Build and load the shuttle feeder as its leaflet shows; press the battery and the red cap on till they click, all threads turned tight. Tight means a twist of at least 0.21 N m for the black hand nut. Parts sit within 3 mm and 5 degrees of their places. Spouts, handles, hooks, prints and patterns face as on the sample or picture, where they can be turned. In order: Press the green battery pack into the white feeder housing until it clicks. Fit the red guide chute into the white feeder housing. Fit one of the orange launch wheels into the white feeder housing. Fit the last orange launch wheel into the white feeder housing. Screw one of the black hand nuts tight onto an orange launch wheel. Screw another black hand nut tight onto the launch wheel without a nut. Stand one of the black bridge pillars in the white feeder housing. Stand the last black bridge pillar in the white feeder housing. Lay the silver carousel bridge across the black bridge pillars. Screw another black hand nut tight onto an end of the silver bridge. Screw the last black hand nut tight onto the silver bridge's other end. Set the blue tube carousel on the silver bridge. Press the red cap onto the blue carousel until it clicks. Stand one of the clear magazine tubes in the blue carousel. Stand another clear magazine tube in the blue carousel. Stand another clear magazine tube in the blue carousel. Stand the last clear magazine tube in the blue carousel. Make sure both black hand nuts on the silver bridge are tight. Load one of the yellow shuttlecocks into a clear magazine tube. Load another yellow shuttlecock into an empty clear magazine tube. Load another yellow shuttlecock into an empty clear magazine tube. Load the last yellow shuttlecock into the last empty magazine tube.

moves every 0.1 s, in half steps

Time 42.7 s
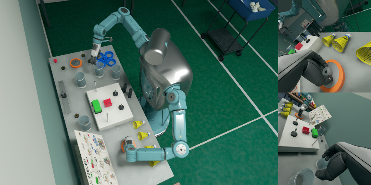C559 R453783483500600500465500406044t515517624i521577626m504576625e496742568 L524831341501600500517500401027t515477624i521435625m504436626e593770323

Lt501483496i500506498m500504498
Lt501479495i500509497m500506498
L500496500t501482495m501507498
L499480503t501482495i500510497m501508497
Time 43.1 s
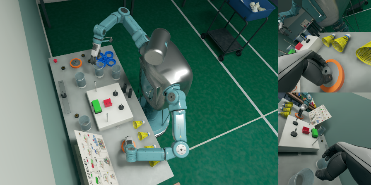C559 R453783483500600500465500406044t515517624i521577626m504576625e496742568 L524830341501600500517500401023t516473624i521435625m504435626e593770323

L497462510
L491446535
L484436561t501481495i499511497e494484494
L478436580t502479494i499513496m500509497
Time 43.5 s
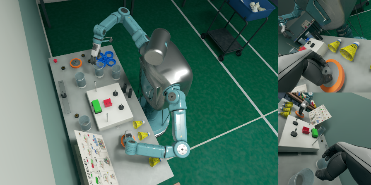C559 R453783483500600500465500406044t515517624i521577626m504576625e496742568 L521818350501600500517500401023t516473624i522436625m504436625e592767322

L476440592t502476492i499514495m500510496
L475444596t502475492i499515495m500511496
L475446596501500502500
L476448598
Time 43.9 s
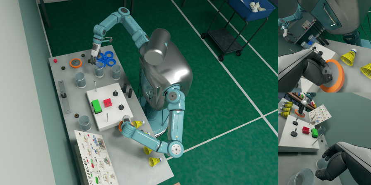C559 R453783483500600500465500406044t515517624i521577626m504576625e496742568 L517808369500600499517499401022t516473624i522436625m504436625e583769322

L474452601
L474456601e417510517
L474458601e413506523
L474462601e409506531
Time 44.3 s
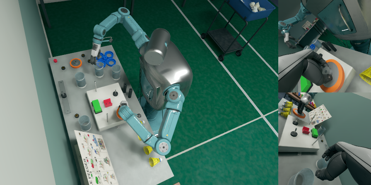C559 R453783483500600500465500406044t515517624i521577626m504576625e496742568 L510797393500600499517499401022t516473624i522436625m504436626e566771326

L475470596
L480488575
L486502550
L494506524
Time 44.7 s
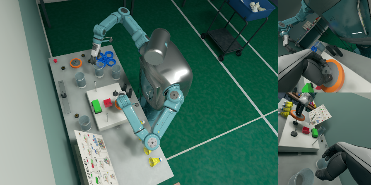C559 R453783483500600500465500406044t515517624i521577626m504576625e496742568 L507795407500600499517499401022t516473624i522436625m504436626e551773333

L498502507
hold
hold
L502508499501502502500
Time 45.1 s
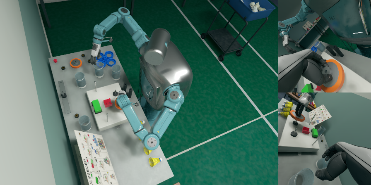C559 R453783483500600500465500406044t515517624i521577626m504576625e496742568 L506796408500600500517500401022t516473624i522436625m504436626e550774333

L502518499
L502528499501500502500
L500534500
L500542500
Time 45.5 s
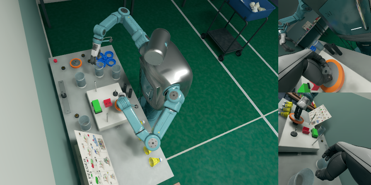C559 R453783483500600500465500406044t515517624i521577626m504576625e496742568 L507803408499600500516501401022t516473624i522436625m504436626e553777333

L500546500
L500538500
L500524500
L500510500
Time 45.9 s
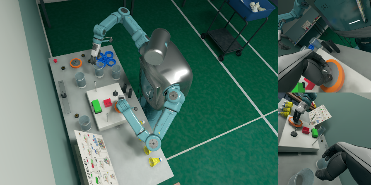C559 R453783483500600500465500406044t515517624i521577626m504576625e496742568 L507810408499600500516501401022t516473624i522436625m504436626e556780334

hold
hold
R487510507 Lt501487497i499507498m501505498
R474520516 L500498500t500499500i500501500m500501500
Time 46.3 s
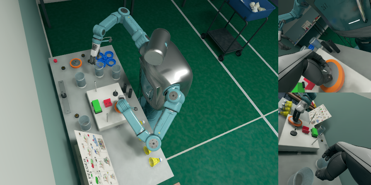C559 R452784484500600500465500406044t515517624i521577626m504576625e496743568 L507810408499600500516501401023t516474624i522436625m504436626e556780334

R457532528 L500496500t500501500i500499500m500499500
R441542538 L500492500t500501500i500499500m500498500
R431548544 L500476500t500501500i500498500m500498500
R427550545 L500460500t500502500i500497500m500497500
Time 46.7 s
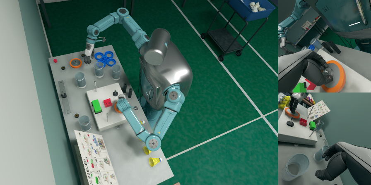C559 R439793492500600499465500406044t515517624i521577626m504576625e495743567 L507806408499600500516501401027t516476625i522434625m504433626e555779334

R425550546 L500446494500496500500t500507500i500491500m500491500
R425552546 L502440482500492500500t500501500i500498500m500497500
R427552545 L506444451500484500500t500504500i499494500m500494499
R428550547 L510456422499476498500
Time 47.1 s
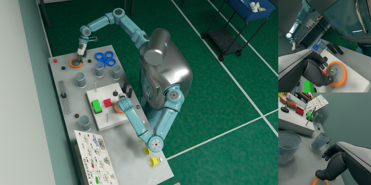C559 R423805502501600499465500406044t515517624i521577626m504576625e489742563 L507794400498600500525500403038t515480625i521428625m504427625e556773330

R427550545 L514468404499472498500
R429554545 L514474397500472500500
R433558543 L513478393500472500500
R441556538 L513480393499472498500e587458475
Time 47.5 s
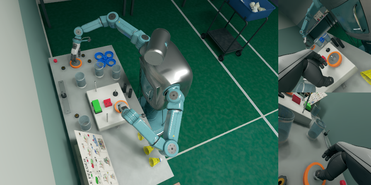C559 R408816511501600499465499406044t515517624i521577626m504576625e479745554 L511789378499600500545501411042t515482625i521425625m504425625e574766322

R458548526 L513482393499472498500
R478538514 L513482395500472500500
R490520508 L515480399500472500500
R497506503 L512480404499474498500
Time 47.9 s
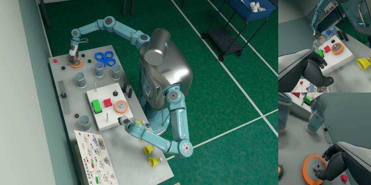C559 R404823514500600499465499406044t515517624i521577626m504576625e474750547 L513785358499600500561501421042t515482625i521425625m504425625e591758320

L509484425499480498500
L507490449500486500500
L504494475500492500500
L501498491
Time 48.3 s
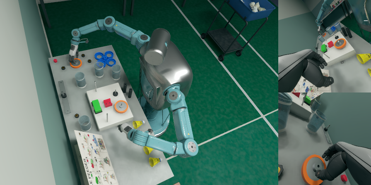C559 R404823514500600500465500406044t515517624i521577626m504576625e474750547 L515783346500600501570501428042t515482625i521425625m504425625e597754320

hold
L500500500
R500502500
R499516498503500501500e500516500
R499530498t500503500i500496500m500497500e499526496
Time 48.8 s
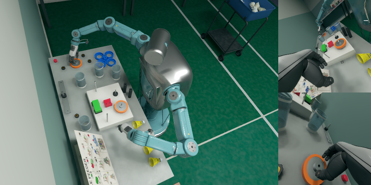C559 R403824514500600500465500406044t515517624i521577626m504576625e474751547 L515783346500600500569500428042t515482625i521425625m504425625e597754320

R500536500t500505500i500494500m500495500
R500530500i500494500m500495500
R500518500t500504500i500494500m500495500
Rt500503500i500494500m500495500
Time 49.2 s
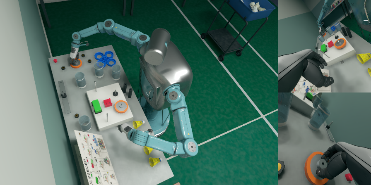C559 R403831514500600501465501406032t515522624i521569626m504570625e474755546 L515783346500600500569500428042t515482625i521425625m504425625e597754320

Rt500503500i500494500m500495500
Rt500504500i500494500m500495500
Rt500504500i500498499m500495500
Rt500499500i500499499m500495500
Rt500501500i500496499m500500499
Rt501511498i499490498m500498499
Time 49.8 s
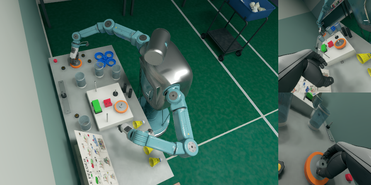C559 R403830514499600501465500406026t515523625i521564625m504564625e474755545 L515783346500600500569500428042t515482625i521425625m504425625e597754320

Rt502522494i499485496m500495498
Rt502524493i499484495m500493498
R500496500t502524493i499483495
R502478499500498500500
R503456497500496500500i499483494m501494497
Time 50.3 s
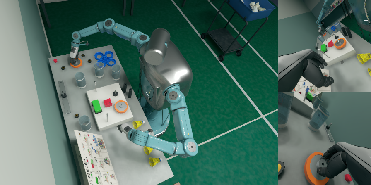C559 R404828514500600501466501406023t515525624i521564626m504563625e474754546 L515783346500600500569500428042t515482625i521425625m504425625e597754320

R513430489500488500500t503526491i499481493m501493497
R526410478500480500500t503527491
R542408464500478500500
R556416450499476498500
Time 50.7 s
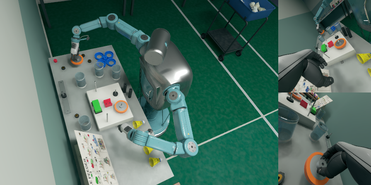C559 R411810508499600501480501402023t515526624i521563626m504563625e478747552 L515782346500600500569500428042t515482625i521425625m504425625e597754320

R566428442499476498500
R571438438499476498500
R574446435499476498500
R578452432499476498500
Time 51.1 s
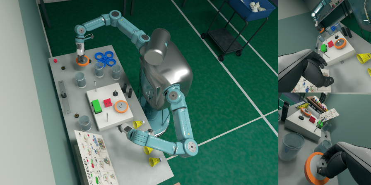C559 R426797495500600501498501400023t515526624i521563626m504563625e482743557 L515783346500600500569500428042t515482625i521425625m504425625e597754320

R579458429498476501500e506484506
R581464430497476499500
R581468429499476498500
R582472428499476498500
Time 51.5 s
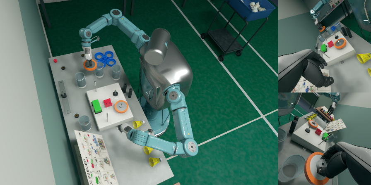C559 R444790479499600501515501401023t515526624i521563626m504563625e483740557 L515783346500600500569500428042t515482625i521425625m504425625e597754320

R582476428499476498500
R584478427499476498500e479482476
R584482425499474498500e474480469
R584488425499474498500e469482462
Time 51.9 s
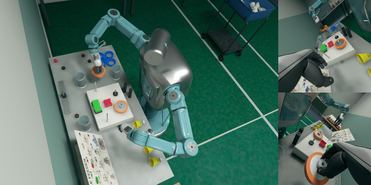C559 R460786466500600501531501405023t515526624i521563626m504563625e478737552 L515783346500600500569500428042t515482625i521425625m504425625e597754320

R584492427498476501500e469480454
R584496427498476501500e466482446
R586502427499476498500e462482437
R584512427499476498500e462486422
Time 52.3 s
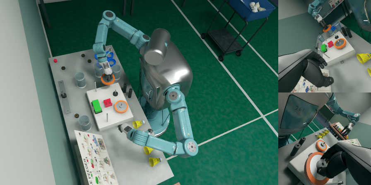C559 R481786448500600501550501413023t515526624i521563626m504563625e471733540 L515783346500600500569500428042t515482625i521425625m504425625e597754320

R577524430499476498500e464488417
R571534438499478498500t504527491m500493497e468498418
R548542457498484501500
R526538478498488501500
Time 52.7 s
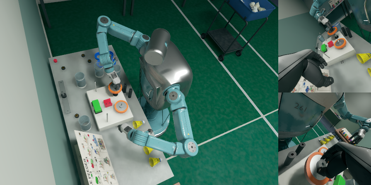C559 R493794436500600500562501422022t515526624i521563626m504563625e464732523 L515783346500600500569500428042t515482625i521425625m504425625e597754320

R511524494
hold
hold
R498498501
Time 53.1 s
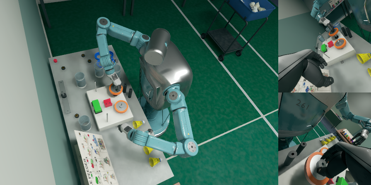C559 R494796436500600500563500423022t515526624i521563626m504563625e463734521 L515783346500600500569500428042t515482625i521425625m504425625e597754320

R497500499
R497506497501500497500
R497516497501500496500
R497526499
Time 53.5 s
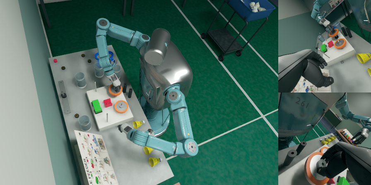C559 R494798435502600500563499423022t515526624i521563626m504563625e463736521 L515783346500600500569500428042t515482625i521425625m504425625e597754320

R500532500
R502542499
R500548500e497518491
R498540501
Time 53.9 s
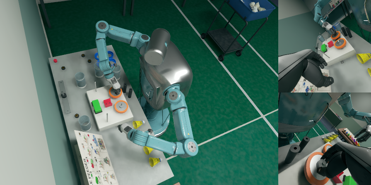C559 R494808435502600500563499423022t515526624i521563626m504563625e462740520 L515783346500600500569500428042t515482625i521425625m504425625e597754320

R500524500
R500510500
R500502500
hold
hold
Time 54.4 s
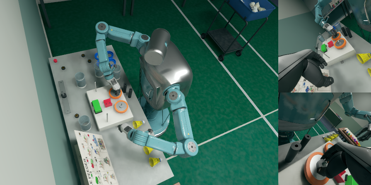C559 R494810435502600500563499423022t515526624i521563626m504563625e462742519 L515782346500600500569500428042t515482625i521425625m504425625e597754320

Rt502514497i499490497m500497499 L484506508500494500500
R500496500t501500500i500499500m500499500 L462512520500486500500
Rt500499500i500501500m500501500 L439516532500476500500
R500492500t500499500i500502500m500502500 L422516543500468500500
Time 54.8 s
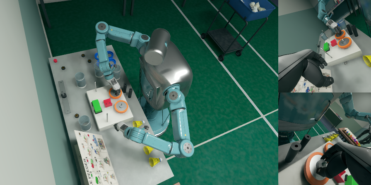C559 R494810435502600500563499423026t516523625i522565626m504563625e462741519 L507785350500600500576500435042t515482625i521425625m504425625e591758319

R500476500t500499500i500502500m500503500 L409512550498464501500
R501458502t500498500i500502500m500503500 L403506550498464501500e402522512
R497440503500510500500t500493499i500509499m500508500 L403500550500464500500
R494428508502520499500t500500499i500503499m500503500 L404496552500462500500
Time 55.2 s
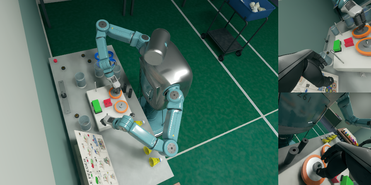C559 R494803436502600500563499422030t515522625i522567626m504566625e463737521 L490786359500600500589499455042t515482625i521425625m504425625e570763322

R486432520500528500500t500496500i500506499m500507500e520456544 L404496552501462502500
R476444534500534500500t500499500i500504500m500505500 L404496552499462503500
R466458546500538500500 L404498552498462501500
R459472553500538500500 L401500550500462500500
